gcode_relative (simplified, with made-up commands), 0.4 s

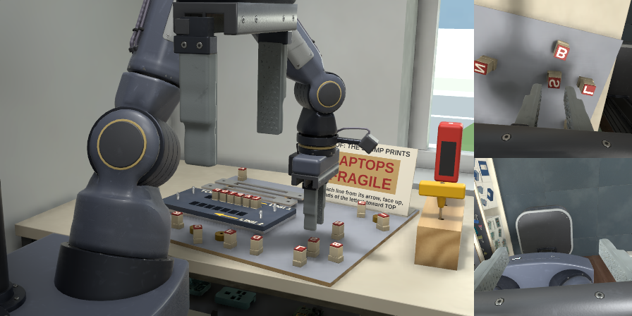R 364 -98 337, 0 0 -100, 0 -100 0, 110. L 249 458 73, 0 0 -100, -2 -100 0, 27. Base. Camera 553 -505 427, -41 88 -24, 90 43 1

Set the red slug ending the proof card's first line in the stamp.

T2 G91 G1 X2.1 Y-0.9 Z-1.4
